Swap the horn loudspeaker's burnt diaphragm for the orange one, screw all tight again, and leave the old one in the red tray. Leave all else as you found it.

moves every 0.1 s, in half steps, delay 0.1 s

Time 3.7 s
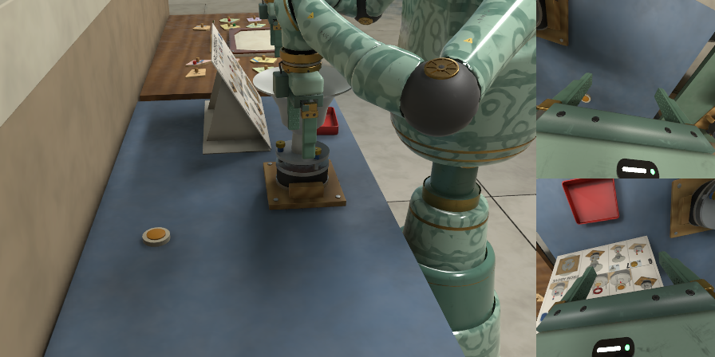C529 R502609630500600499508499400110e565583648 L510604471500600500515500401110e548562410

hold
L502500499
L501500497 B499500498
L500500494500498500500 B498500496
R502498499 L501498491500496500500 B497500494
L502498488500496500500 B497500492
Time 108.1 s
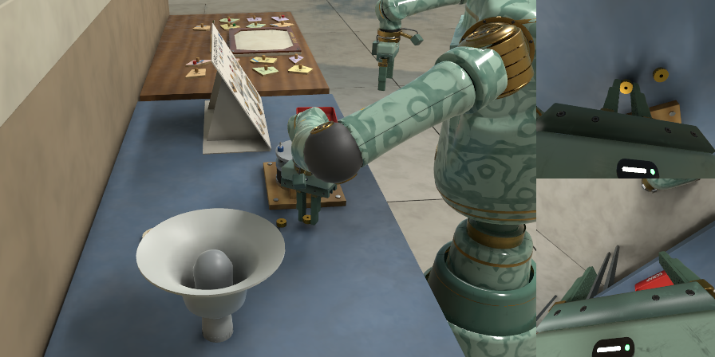C529 R583643658500600500464500407110e654572662 L518673513501600500415500552019e521596444

hold
hold
hold
L502508499500500500515
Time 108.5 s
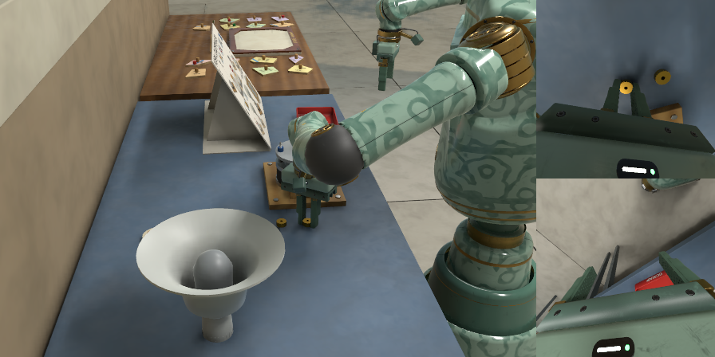C529 R584643658500600500464500407110e654572662 L518674513500600500415500552019e521597444

hold
hold
hold
hold
hold
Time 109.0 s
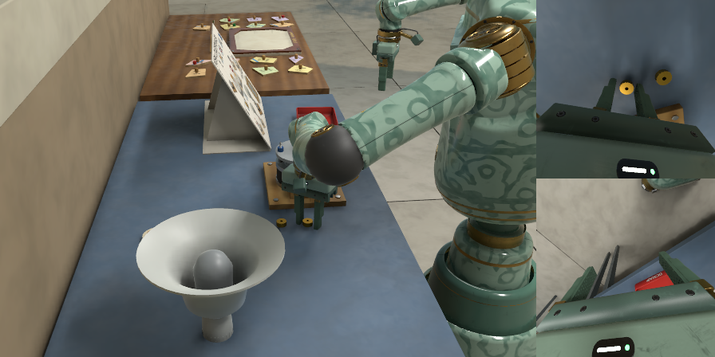C529 R584643658500600500464500407110e654572662 L518674513500600500415500552034e522597444

L498498501
L498484501
L498462501500502500500
L502442499500506500500
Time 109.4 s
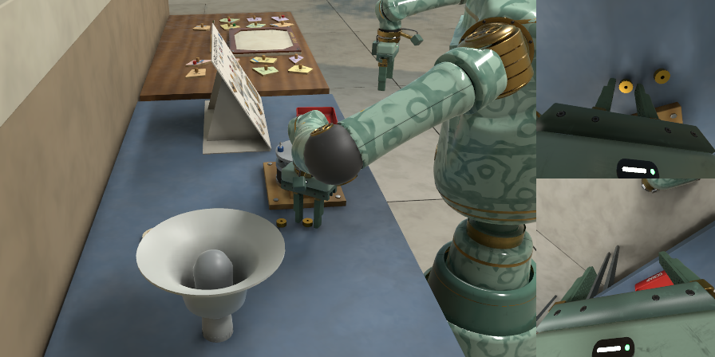C529 R583643658500600500464500407110e654572662 L518671513500600500415500553034e521595443

L503430501500526500500
L501420504500564500500
L501412508500596500500
L501414514500610500500
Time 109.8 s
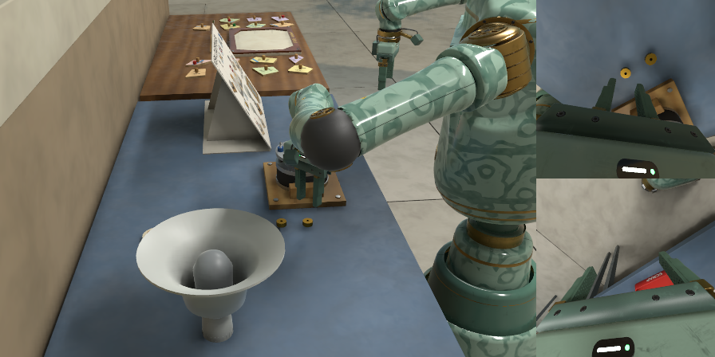C529 R583643658500600500464500407110e654572662 L518654514500600500443500582034e519587442

L502420521500612500500
L504430531500614500500
L504442542498614501500
L505456556498614501500
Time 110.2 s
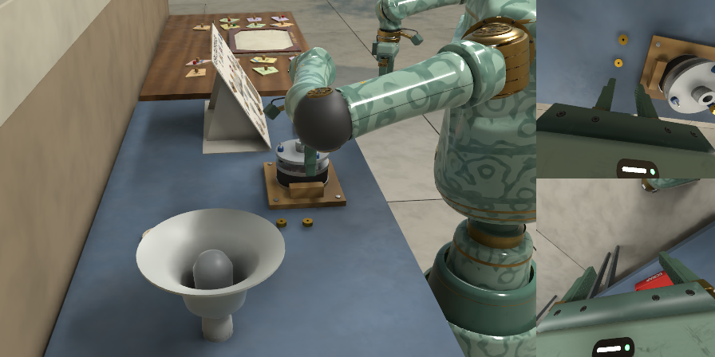C529 R583643658500600500464500407110e654572662 L519639520499600500521500598034e516582447

L507470571500612500500
L508486585500612500500
L508496596500614500500
L510500601500614500500
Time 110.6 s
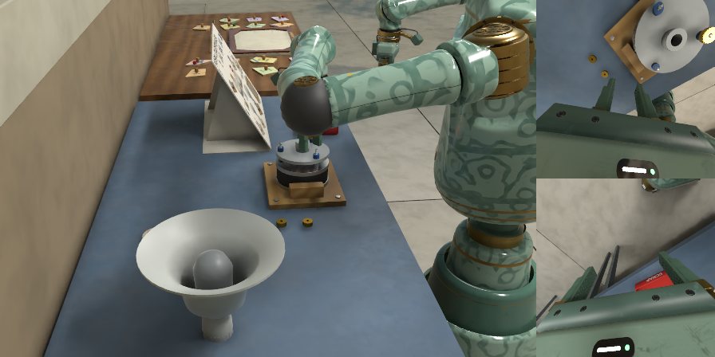C529 R583643658500600500464500407110e654572662 L520635537500600499586501551034e512584465

L510502601502614499500
L510502600502614499500e514542600
L508504596502614499500e521544597
L508512590503612501500e529546590
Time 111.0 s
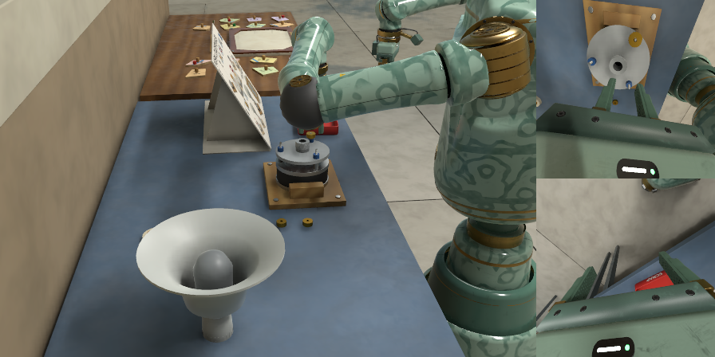C529 R583643658500600500464500407110e654571662 L522636558501600499596499471034e514592486

L505520573503604501500e531546574
L504528548503582501500e538562552
L504534526501562502500e568608546
L501538513501542502500e586622543
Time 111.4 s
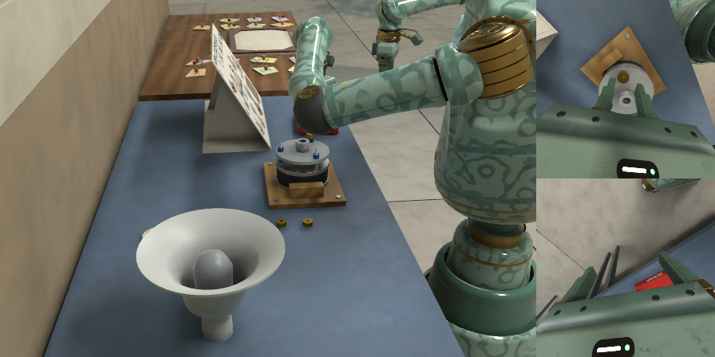C529 R583643658500600500464500407110e654572662 L523640570500600500561500421034e523606500

L499538503501520502500e574592529
L497530499e546550514
Le521522504
L499504496500498500466
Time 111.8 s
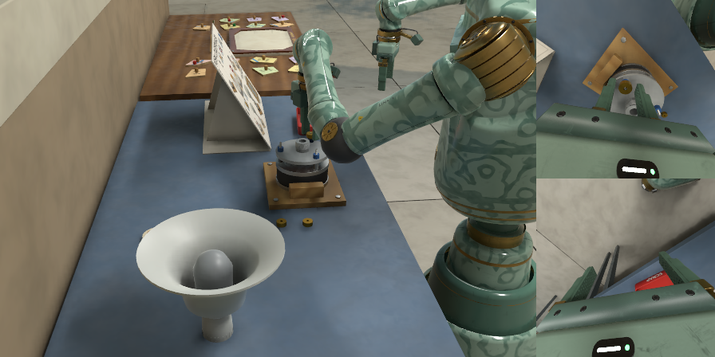C529 R583643658500600500464500407110e654571662 L523646570500600500554500416034e534619504

L499500498500500500500
hold
hold
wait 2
L502498499500452500500e478480487
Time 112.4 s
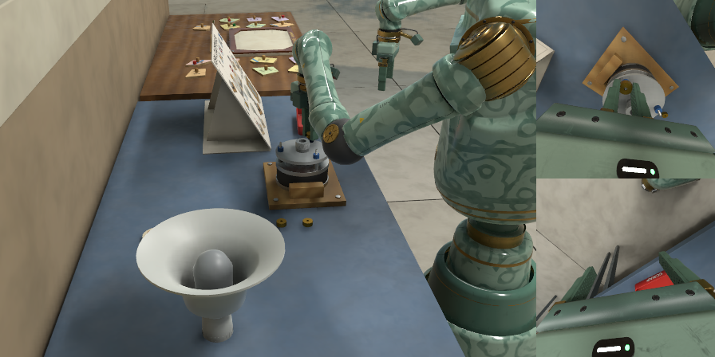C529 R583643658500600500464500407110e654572662 L523646570500600500553500415020e534619504

L502498499500404500500e457458478
L501498497498382501500
L499498498498380501500
L499498498498380501500
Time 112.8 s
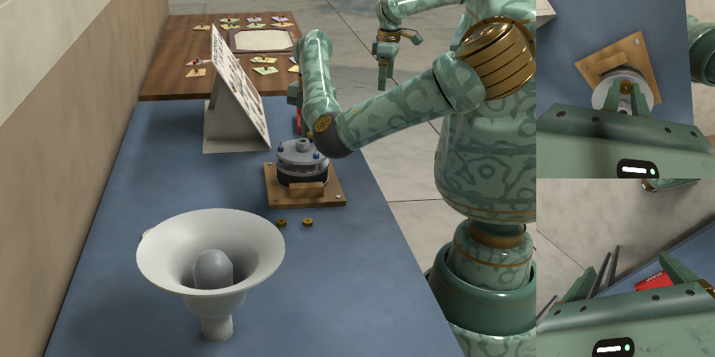C529 R583643658500600500464500407110e654572662 L523646570500600500593500464020e527611500

L499498498500380500500e482476492
L499498498500380500500
L499498498500380500500
L499498498500380500500e485474495
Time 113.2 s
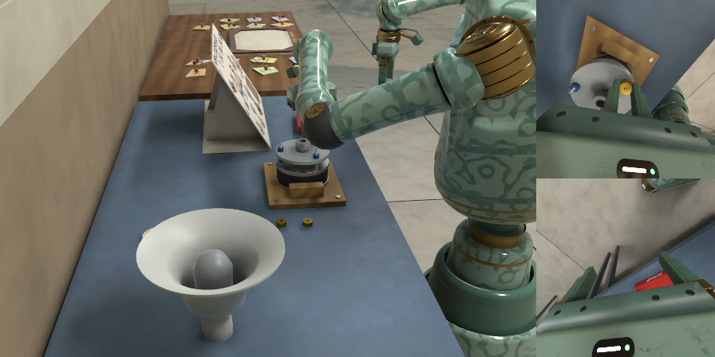C529 R583643658500600500464500407110e654572662 L523646570500600500588500548020e523606499

L499498498500380500500
L499498498500382500500
L497498499498382501500e486476497
L497498497497382499500
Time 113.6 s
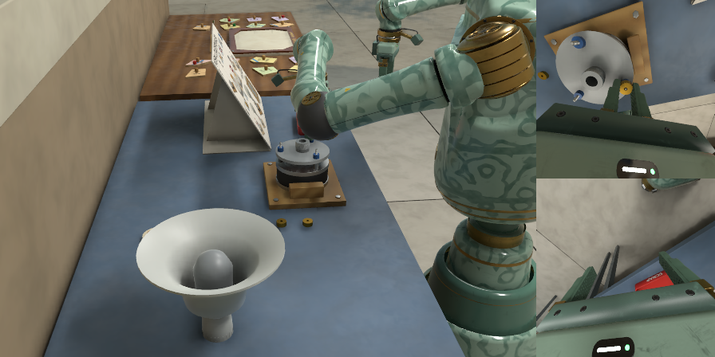C529 R583643658500600500464500407110e654572662 L523646570500600500522500598020e520601498

L499498496499380498500
L499498496498380501500
L499498496498380501500e491474499
L499496496498382501500
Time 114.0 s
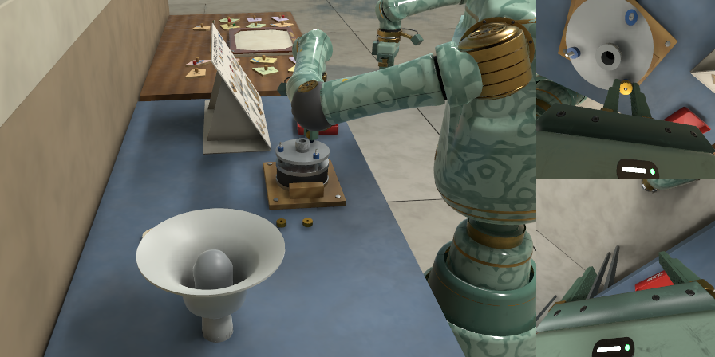C529 R583643658500600500464500407110e654572662 L523646570500600500440500580020e518596497

L499496496498382501500
L499496496497380499500
L499496496499380498500e493476499
L499496496500382500500
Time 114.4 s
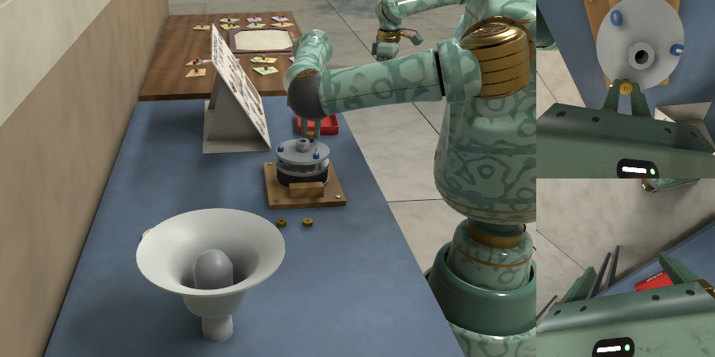C529 R583643658500600500464500407110e654572662 L523646570500600500400500507020e516590497

L499496496498382501500
L499496496499382498500
L499496496499382498500
L499496496497380499500e496474501
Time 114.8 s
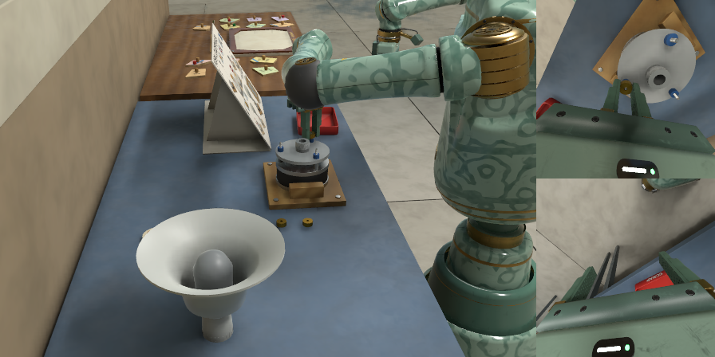C529 R583643658500600500464500407110e654572662 L523646570500600501429501430020e515584497

L499496496498380501500
L499496496498382501500
L499496496500382500500
L499496498500380500500
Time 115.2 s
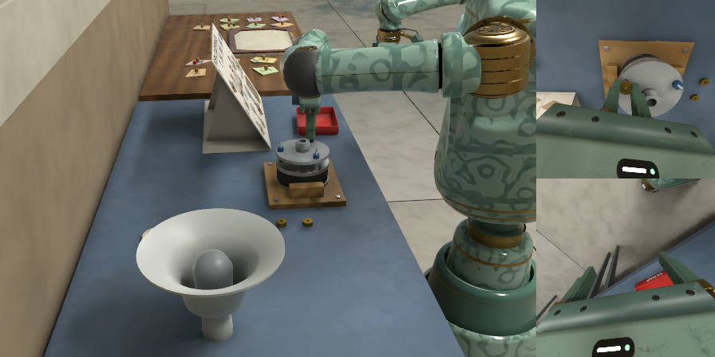C529 R583643658500600500464500407110e654571662 L523646570500600501506500400020e514579498

L499496498498388501500
L499496498498428501500
hold
L499496498500496500500
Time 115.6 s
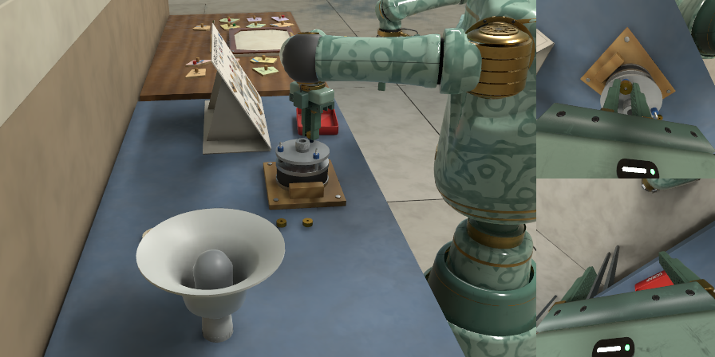C529 R583643658500600500464500407110e654572662 L523646570500600500565500424020e514574499

hold
L499496498500500500518
hold
hold
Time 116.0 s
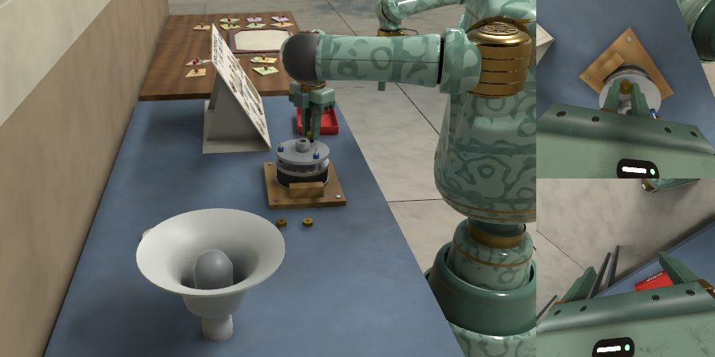C529 R583643658500600500464500407110e654571662 L523646570500600500565501424037e514574499

hold
L502500499500510500500
L502500499500550500500e500520496
L502500499500596500500
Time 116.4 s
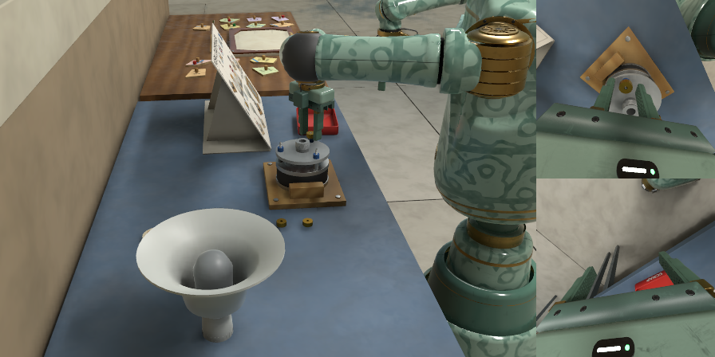C529 R583643658500600500464500407110e654571662 L523646570500600500553500415038e514576498

L499500498500620500500
L500500500500624500500
L500500500500624500500
L502500499500624500500
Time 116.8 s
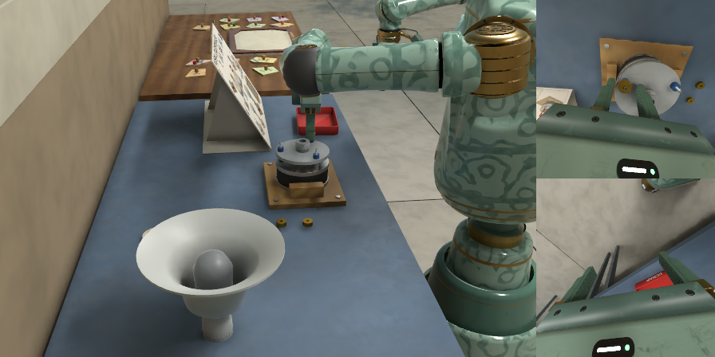C529 R583643658500600500464500407110e654571662 L523646570500600500469500405038e515582498

L502500499501624502500
L502498499501624502500e506534498
L502500499500624500500
L500500500500624500500
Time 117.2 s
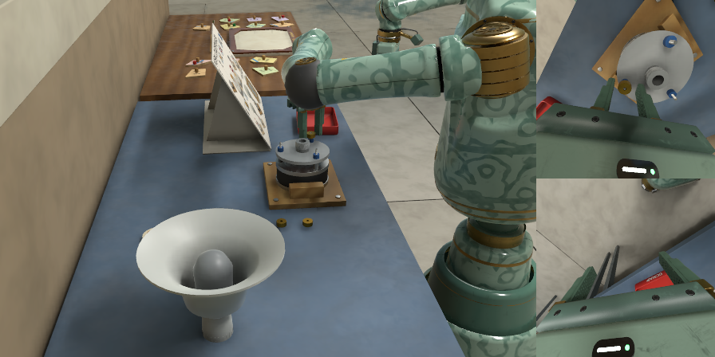C529 R583643658500600500464500407110e654572662 L523646570500600500407500465038e516588497

L500500500500624500500
L502500499500624500500
L502500499500624500500
L500498500500624500500
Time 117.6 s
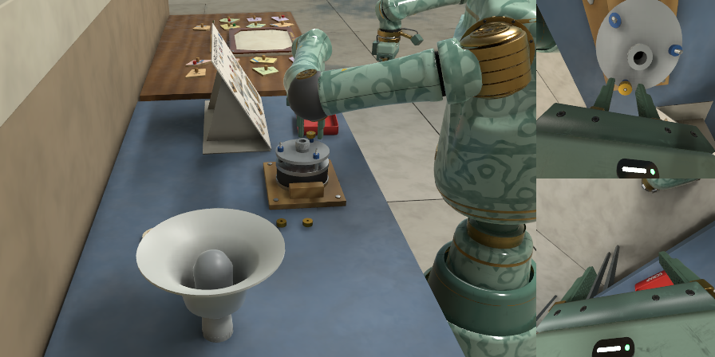C529 R583643658500600500464500407110e654571662 L523646570500600499414501551038e517593497

L500500500500624500500e511532500
L500500500502624499500
L499500498503624501500
L499498498501624502500
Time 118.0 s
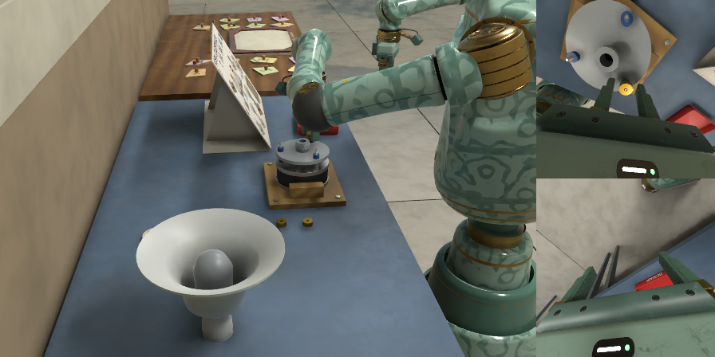C529 R583643658500600500464500407110e654572662 L523646570500600500486500599038e519599498

L502500499501624502500
L503500501500626500500e517530506
L502500499500626500500
L502500499500624500500
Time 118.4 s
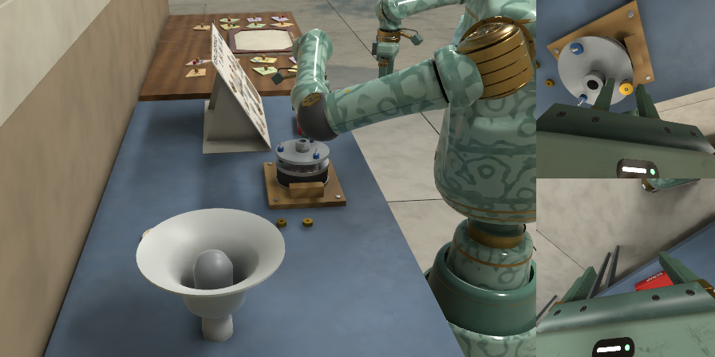C529 R583643658500600500464500407110e654571662 L523646570500600500569500572038e522605499

L502500499500624500500
L500500500502624499500e517528506
L500500500502624499500
L500500500500624500500
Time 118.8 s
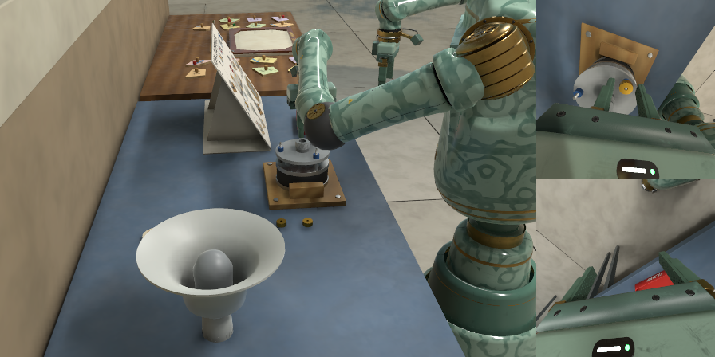C529 R583643658500600500464500407110e654572662 L523646570500600500600500491038e526610500

L500498500501624502500e522526511
L502500499500616500463
L502500499500574500500
L500498500500528500500
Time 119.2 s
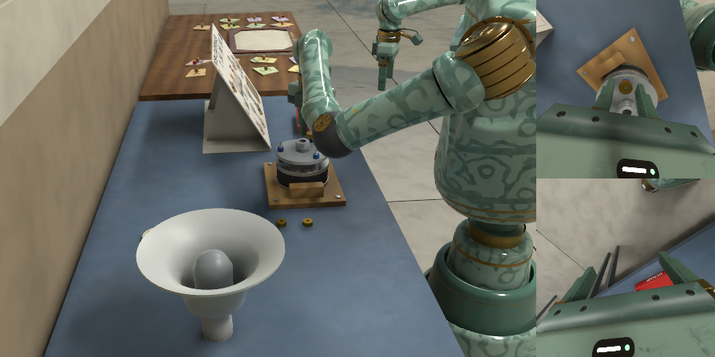C529 R583643658500600500464500407110e654572662 L523646570500600500566500425020e529614501

hold
L502498499500492500500
L502498499500450500500
L502498499500404500500e486484493
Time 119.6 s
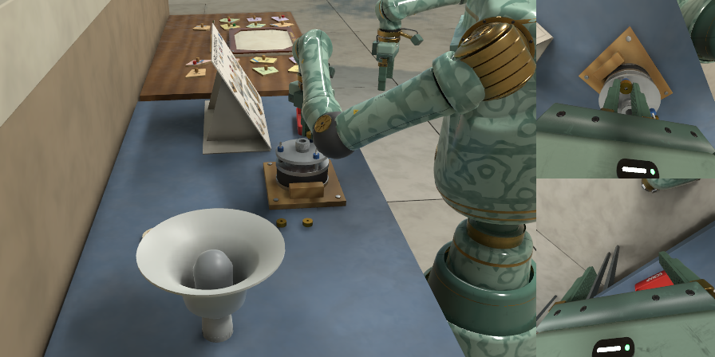C529 R583643658500600500464500407110e654572662 L523646570500600500574500433020e528613501

L502498499500380500500
L500498500500376500500
L500498500500376500500e480474493
L500498500500376500500
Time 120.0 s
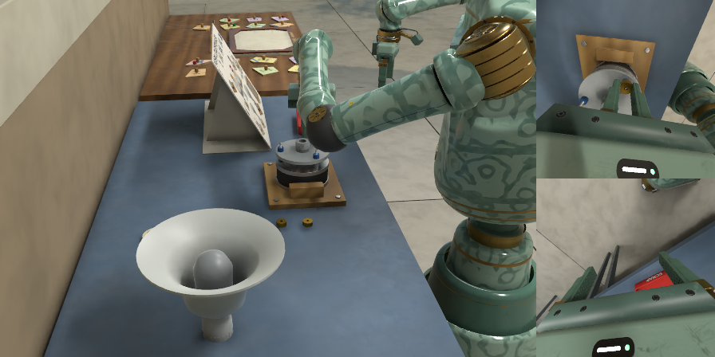C529 R583643658500600500464500407110e654572662 L523646570500600500599500515020e525609499

L500498500498376501500
L498498501498376501500e486474497
L497498499500376500500
L497498499500374500500
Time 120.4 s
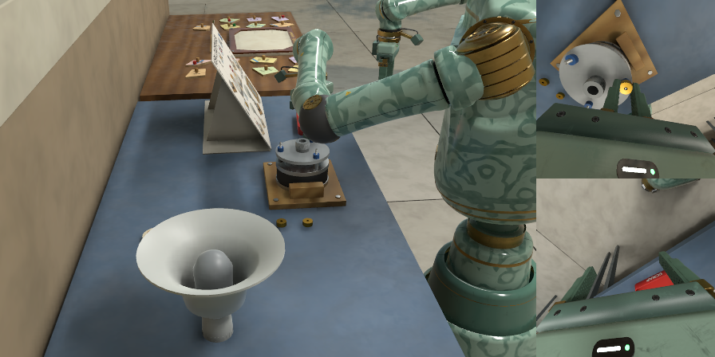C529 R584643658500600500464500407110e654572662 L523646570500600500551500586020e521603498

L497498499498374501500
L497498499498376501500e488474498
L497498497498376501500
L497498497498376501500
